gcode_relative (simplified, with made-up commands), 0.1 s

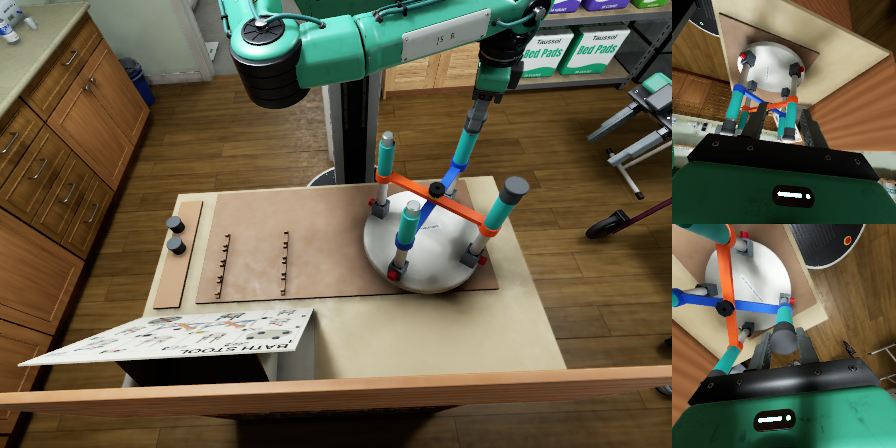R 407 192 322, 1 0 -100, -92 40 -1, 35. L 516 398 316, 8 -64 -76, 99 13 0, 50. Base. Camera 916 -107 766, -54 0 -84, 8 100 -5

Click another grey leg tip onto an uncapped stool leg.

T1 G91 G1 X-0.2 Y0.2 Z-4.4 A0.0 B0.0 C0.0 S25.8
